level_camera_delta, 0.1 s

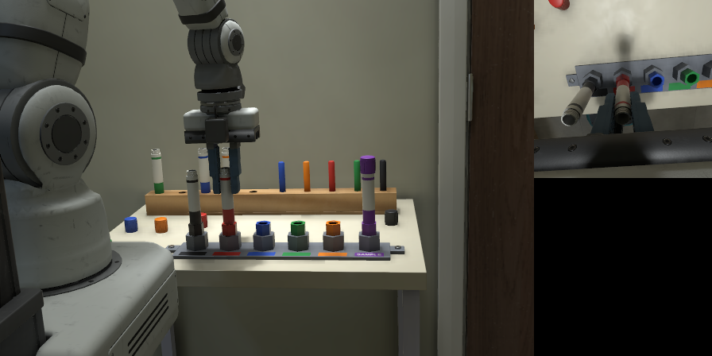R -78 242 1008, 0 100 0, 99 0 -17, 18. Base. Camera 353, -1 23 97, 100 5 0

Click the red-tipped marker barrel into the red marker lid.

R500511500500500500492 B500500500
